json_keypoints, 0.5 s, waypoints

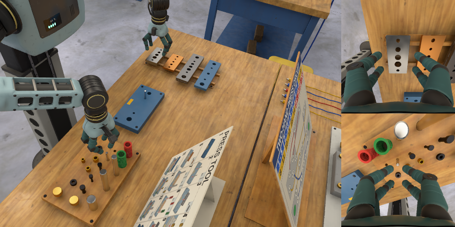R 432 -250 91, 0 0 -100, -42 -91 0, 17, tips 19 -16 131, 19 16 132, -19 17 131, -19 -17 131. L 333 314 67, 0 0 -100, 100 0 0, 66, tips 19 41 131, 19 -41 132, -19 -41 132, -19 41 131. Camera 791 -629 803, -24 62 -74, 90 43 7
{"right": {"points": [432.5, -249.9, 210.8, 439.8, -233.0, 90.8, 424.5, -266.2, 90.8], "thumb": [18.6, -16.5, 131.2], "index": [18.6, 16.4, 131.6], "middle": [-18.6, 16.5, 130.8], "ring": [-18.6, -16.5, 130.8]}, "left": {"points": [332.9, 314.0, 187.0, 375.9, 314.5, 67.1, 289.9, 314.3, 67.0], "thumb": [18.6, 41.0, 131.2], "index": [18.6, -41.2, 131.5], "middle": [-18.6, -41.2, 131.5], "ring": [-18.6, 41.0, 131.2]}}

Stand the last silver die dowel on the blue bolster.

{"right": {"points": [433.0, -249.2, 177.9, 440.4, -232.3, 57.9, 425.0, -265.7, 57.9], "thumb": [18.6, -16.3, 131.2], "index": [18.6, 16.3, 131.6], "middle": [-18.6, 15.8, 131.2], "ring": [-18.6, -15.8, 131.2]}, "left": {"points": [332.6, 313.8, 187.2, 375.9, 314.3, 67.2, 289.5, 314.1, 67.2], "thumb": [18.6, 41.7, 131.4], "index": [18.6, -41.5, 131.5], "middle": [-18.6, -41.5, 131.5], "ring": [-18.6, 41.3, 131.5]}}
